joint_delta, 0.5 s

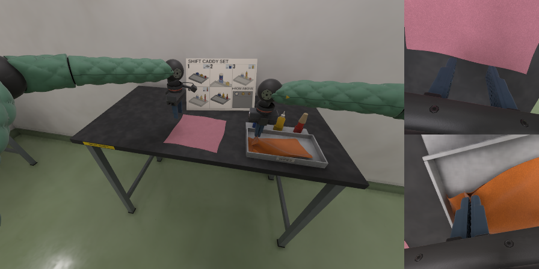R joints 98 51 -103 112 -88 82 -111, 723 -234 52, -1 0 -100, -16 -99 1, 2. L joints 102 37 -105 96 98 -81 -47, 826 146 90, 0 0 -100, -97 24 0, 43. Torso joints 594. Base. Camera 149 2 513, 77 3 -64, 3 -100 0

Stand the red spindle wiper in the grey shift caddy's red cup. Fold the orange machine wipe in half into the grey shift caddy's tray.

R494501487499487483500540 L500500500500500500500500 B500500500
